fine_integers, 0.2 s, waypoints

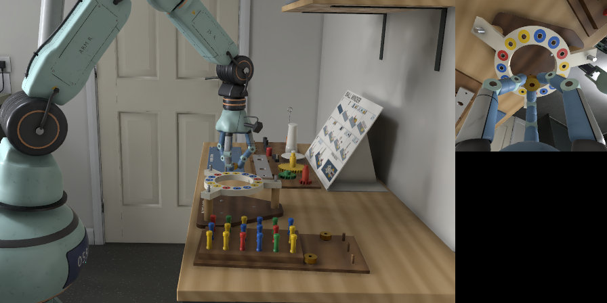R 398 238 132, 1 0 -100, -99 -16 -1, 21, tips 0 -17 146, 17 10 146, -16 10 146. Base. Camera 350 -990 485, 2 97 -25, 100 -2 2
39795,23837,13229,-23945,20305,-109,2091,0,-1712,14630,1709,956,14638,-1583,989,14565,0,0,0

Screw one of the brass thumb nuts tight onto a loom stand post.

36706,28017,14129,-25225,18699,29,617,0,-569,14129,-21,-103,13640,-119,246,13774,11,1,0
